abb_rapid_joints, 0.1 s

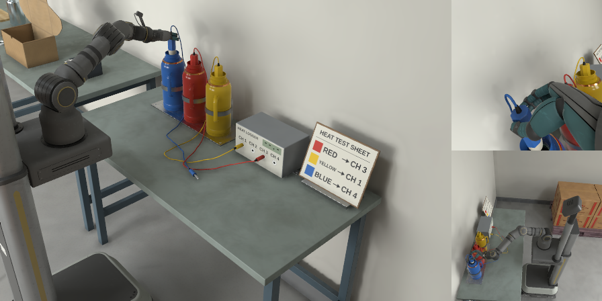R joints -9 63 47 62 59 -60 -3, 701 282 336, 80 44 -41, 47 -88 -1, 25, tips 15 19 104, 19 56 105, 5 57 105. Torso joints 579. Base. Camera -504 -1438 1083, 56 64 -53, 75 -66 1
MoveAbsJ [-9.5,62.7,46.9,62.4,58.7,-59.8,-3.2], vmax, fine, tool0;
g_MoveTo 25.5;
Set_thumb [14.5,18.7,104.2];
Set_index [18.7,56.1,105.4];
Set_middle [4.8,57.5,105.0];
Set_torso [578.8];
Set_base [0.0,0.0,0.0];

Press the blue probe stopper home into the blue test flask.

MoveAbsJ [-10.1,64.7,46.0,61.8,57.5,-59.4,-1.7], vmax, fine, tool0;
g_MoveTo 10.2;
Set_thumb [15.5,55.7,88.2];
Set_index [16.7,30.1,94.4];
Set_middle [3.8,45.5,101.0];
Set_base [0.0,0.2,0.0];
